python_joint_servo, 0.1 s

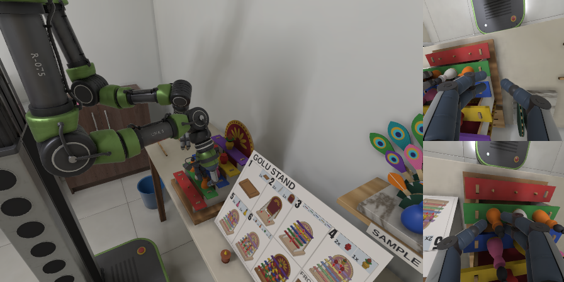R joints -11 -10 100 -30 -86 -87, 418 -185 134, 5 19 -98, -19 96 18, 22, tips 0 -20 145, 12 20 146, -12 19 147. L joints -35 3 93 -30 -105 -75, 421 17 174, -4 -16 -99, 25 95 -17, 23, tips 0 21 145, 12 -20 146, -12 -19 146. Torso joints 817. Base. Camera 142 -745 666, 41 76 -51, 88 -47 -1
right.servo_j([-0.195, -0.168, 1.741, -0.520, -1.502, -1.514])
right.gripper.move(0.022)
right.move_thumb(0.000, -0.020, 0.145)
right.move_index(0.012, 0.020, 0.146)
right.move_middle(-0.012, 0.019, 0.147)
left.servo_j([-0.618, 0.059, 1.619, -0.517, -1.838, -1.309])
left.gripper.move(0.023)
left.move_thumb(0.000, 0.021, 0.145)
left.move_index(0.012, -0.020, 0.146)
left.move_middle(-0.012, -0.019, 0.146)
torso.move(0.817)
base.move(0.000, 0.000, 0.000)

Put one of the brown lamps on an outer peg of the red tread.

right.servo_j([-0.198, -0.168, 1.751, -0.520, -1.512, -1.516])
right.move_middle(-0.012, 0.020, 0.147)
left.servo_j([-0.608, 0.058, 1.619, -0.518, -1.832, -1.317])
left.gripper.move(0.037)
left.move_thumb(0.000, 0.030, 0.145)
left.move_index(0.012, -0.029, 0.146)
left.move_middle(-0.012, -0.029, 0.146)
